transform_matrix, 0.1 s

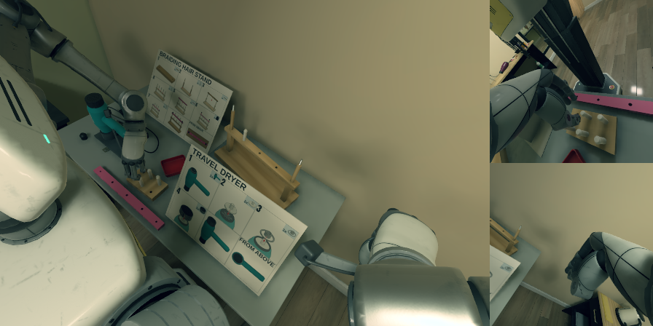R 367 -359 481, 23 -10 -97, 97 2 23, 0, tips 23 48 87, 19 51 134, 6 47 80, -10 43 71. L 297 300 123, 0 0 -100, 69 72 0, 30, tips 15 -28 134, 26 -74 136, 7 -74 135, -11 -43 71. Base. Camera 102 -264 861, 52 34 -78, 66 -75 11
right matrix: 0.005 0.973 0.230 0.367 0.995 0.018 -0.096 -0.359 -0.098 0.229 -0.969 0.481; gripper: 0.000; thumb: 0.023 0.048 0.087; index: 0.019 0.051 0.134; middle: 0.006 0.047 0.080; ring: -0.010 0.043 0.071
left matrix: -0.720 0.694 0.001 0.297 0.694 0.720 0.001 0.300 0.000 0.001 -1.000 0.123; gripper: 0.030; thumb: 0.015 -0.028 0.134; index: 0.026 -0.074 0.136; middle: 0.007 -0.074 0.135; ring: -0.011 -0.043 0.071
base: 0.000 0.000 0.000

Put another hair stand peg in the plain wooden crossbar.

right matrix: 0.005 0.973 0.229 0.367 0.995 0.018 -0.096 -0.360 -0.098 0.229 -0.969 0.481; index: 0.019 0.051 0.135; ring: -0.011 0.043 0.072
left matrix: -0.709 0.705 -0.003 0.296 0.705 0.709 0.003 0.300 0.004 0.000 -1.000 0.111; thumb: 0.014 -0.028 0.134; middle: 0.006 -0.074 0.135
